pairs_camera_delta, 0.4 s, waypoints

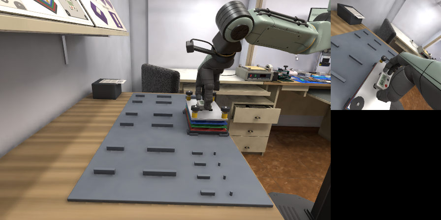R 131 -34 637, -3 93 36, -1 -36 93, 64, tips 19 15 149, 31 97 150, 8 98 150, -13 48 79. Base. Camera 281, 3 -93 -36

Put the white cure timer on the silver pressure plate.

position x=-20 y=-53 z=-54 rotation rx=+0.6 ry=-20.2 rz=-7.6 grip=+1 thumb thumb_x=+0 thumb_y=+0 thumb_z=+0 index index_x=+0 index_y=+0 index_z=+0 middle middle_x=+0 middle_y=+0 middle_z=+0 ring ring_x=+0 ring_y=+0 ring_z=-1 | base forward=+0 left=+0 turn_left=+0.0
